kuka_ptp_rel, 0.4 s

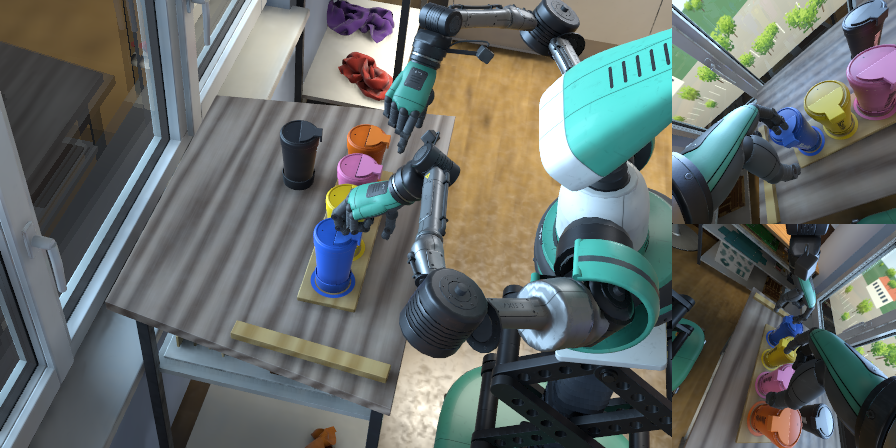R joints 111 71 -75 120 119 -75 -24, 414 -160 243, 3 0 -100, 24 97 1, 47, tips 15 4 124, 15 89 126, 6 44 74, -10 40 66, -21 39 60. L joints 128 38 -101 127 73 -82 92, 452 43 173, 0 0 -100, -100 -2 0, 58, tips 15 -11 125, 23 -84 126, 6 -83 125, -10 -40 66, -22 -39 60. Torso joints 182. Base. Camera 312 1131 1333, 12 -68 -72, -97 -23 5

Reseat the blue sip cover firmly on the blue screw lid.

R: PTP_REL {A1 0.77, A2 6.02, A3 1.68, A4 3.32, A5 0.76, A6 -1.26, A7 4.64}
R: GRIP(47.2)
L: PTP_REL {A1 0.00, A2 -0.08, A3 0.03, A4 -0.06, A5 0.02, A6 -0.03, A7 0.01}
L: GRIP(57.5)
